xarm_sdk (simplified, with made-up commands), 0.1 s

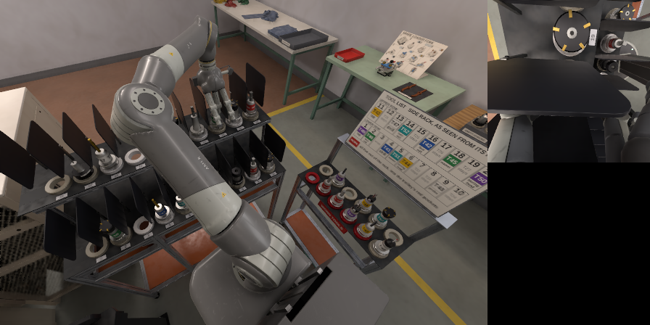R 623 -249 1320, 0 0 -100, -98 19 0, 25, tips 0 -25 176, 30 124 157, 0 23 179, -30 124 157. Base. Head -40 52. Camera -2 108 1842, 47 -40 -79, -64 -77 0
arm.set_servo_cartesian([623.2, -248.9, 1319.7, 179.9, -0.1, -100.7])
arm.set_gripper_position(141)
arm.move_thumb(0.0, -25.4, 176.0)
arm.move_index(30.3, 124.4, 156.6)
arm.move_middle(0.0, 23.2, 178.5)
arm.move_ring(-30.3, 124.2, 157.0)
base.move(0.0, 0.0, 0.0)
head.move(-40.1, 52.0)

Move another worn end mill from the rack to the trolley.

arm.set_servo_cartesian([623.5, -249.1, 1350.0, 180.0, -0.1, -100.7])
arm.set_gripper_position(142)
arm.move_thumb(0.0, -26.2, 176.5)
arm.move_index(30.3, 124.5, 156.5)
arm.move_middle(0.0, 23.4, 178.7)
arm.move_ring(-30.3, 124.6, 156.7)
